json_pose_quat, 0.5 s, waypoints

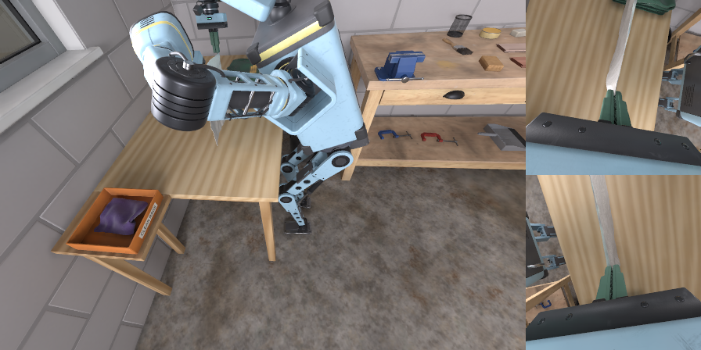R 391 -137 1120, 0 25 -97, 100 1 0, 1. L 390 126 1116, 0 -47 -88, -100 0 0, 2. Base. Camera 49 820 1481, 14 -62 -77, -99 -12 -8
{"right": {"position": [0.391, -0.137, 1.120], "rotation": [0.088, -0.698, -0.705, -0.087], "gripper": 0.001}, "left": {"position": [0.390, 0.126, 1.116], "rotation": [0.170, 0.687, -0.685, 0.172], "gripper": 0.002}, "base": [0.000, 0.000, 0.000]}

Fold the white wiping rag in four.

{"right": {"position": [0.385, -0.139, 1.099], "rotation": [0.088, -0.699, -0.705, -0.087], "gripper": 0.000}, "left": {"position": [0.384, 0.128, 1.088], "gripper": 0.000}}
